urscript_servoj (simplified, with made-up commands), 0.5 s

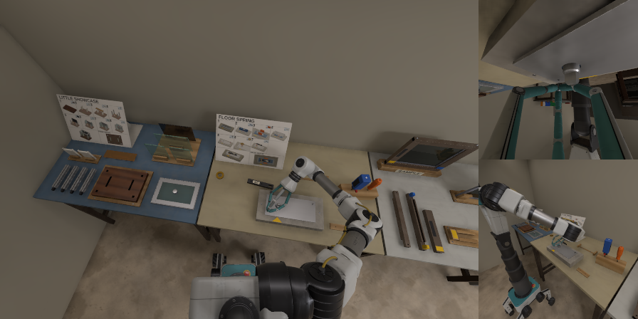R joints 45 49 -68 72 -66 94 -1, 371 -165 77, -57 57 -59, -82 -41 41, 4, tips 0 -8 199, 7 4 199, -8 4 199. Torso joints 430. Base. Camera 49 -11 1159, 50 0 -87, -1 -100 0
servoj([0.7771, 0.8489, -1.1843, 1.2605, -1.1512, 1.6428, -0.0122])
rq_move(249)
set_thumb([0.000, -0.008, 0.199])
set_index([0.007, 0.004, 0.199])
set_middle([-0.008, 0.004, 0.199])
set_torso([0.430])
set_base([0.000, 0.000, 0.0000])

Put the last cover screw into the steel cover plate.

servoj([0.7697, 0.8464, -1.1805, 1.2567, -1.1556, 1.6400, -0.0665])
rq_move(253)
set_thumb([0.000, -0.007, 0.199])
set_index([0.005, 0.004, 0.198])
set_middle([-0.005, 0.003, 0.198])
